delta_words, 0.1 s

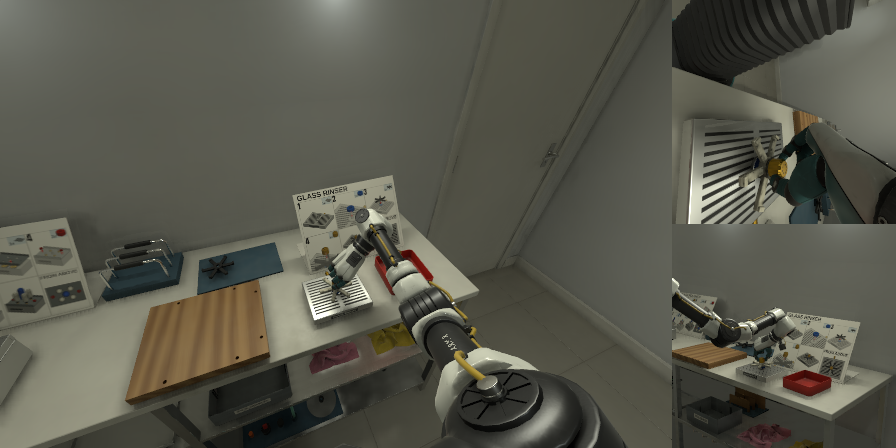R 1 626 543, -46 86 23, -45 0 -89, 11, tips 17 29 124, 17 64 126, 6 45 62, -10 43 56, -22 42 51. Base. Head -36 36. Camera 705, 0 59 81, 100 0 0

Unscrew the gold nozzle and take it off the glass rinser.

R down 1 away 1 ccw 5 tipright 1 close 11t500517495i502479493m500500500r500500500l500500500 B500500500 E501500
